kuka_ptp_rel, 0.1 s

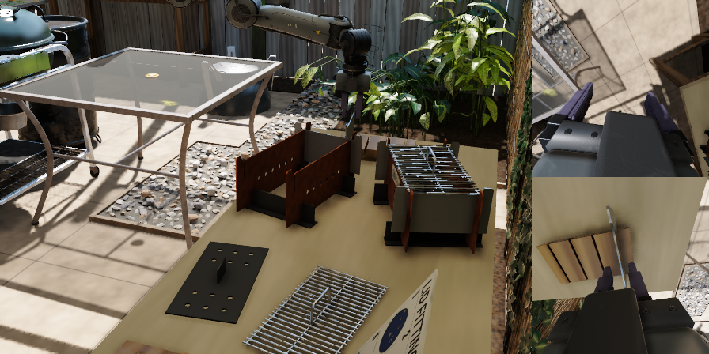R joints 10 -2 39 77 49 -80 49, 349 -492 124, 0 0 -100, -71 71 0, 30. L joints 7 -2 -18 99 0 -107 18, 450 110 276, 0 0 -100, 0 -100 0, 94. Torso joints 678. Base. Camera -711 -1831 661, 46 79 -40, 87 -50 0

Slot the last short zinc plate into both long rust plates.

R: PTP_REL {A1 1.27, A2 -0.42, A3 2.41, A4 -2.49, A5 -2.18, A6 2.57, A7 0.28}
